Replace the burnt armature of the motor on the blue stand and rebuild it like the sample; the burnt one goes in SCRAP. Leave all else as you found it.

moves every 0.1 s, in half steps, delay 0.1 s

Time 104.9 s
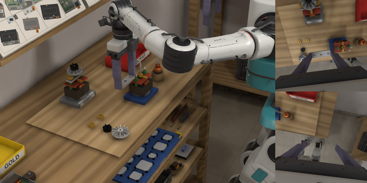C532 R569688684500600500546500589128e619635739 L482710586500600500549500587081e524647524

L496598493e499532498
L499578498e500520500
L500556500
L500538500
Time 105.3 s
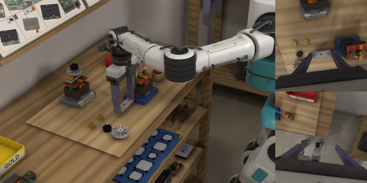C532 R569688684500600500546500589128e619635739 L481729585500600500549500587081e524653524

L500526500500500500514
L500514500
hold
hold
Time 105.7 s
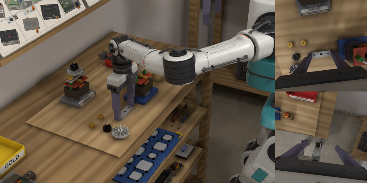C532 R569688684500600500546500589128e619635739 L481734585500600500549500587095e524654524

hold
hold
L500484500
L500468500500502500460
L500446500500514500460
